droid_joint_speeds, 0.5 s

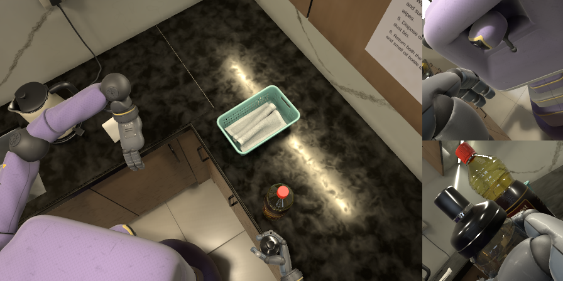R joints -17 11 53 116 112 -85 16, 295 -375 108, 17 98 -5, 99 -17 0, 20, tips 17 16 106, 26 51 104, 7 51 104. L joints 100 7 -72 66 125 -107 -83, 448 14 263, 0 -1 -100, 90 44 0, 83, tips 17 11 104, 26 -92 107, 7 -92 107. Torso joints 331. Camera 203 -340 1108, 35 17 -92, 24 -97 -8

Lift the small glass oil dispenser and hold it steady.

[-0.12, 0.06, -0.77, 0.38, -0.30, 0.69, 0.08, 0.94, 0.000, 0.000, 0.000, 0.000, 0.000, 0.000, 0.000, 0.000, 0.000, 0.06, -0.08, -0.18, -0.10, 0.09, -0.09, -0.38, 0.00, 0.000, 0.000, 0.000, 0.000, 0.000, 0.000, 0.000, 0.000, 0.000, -0.001]
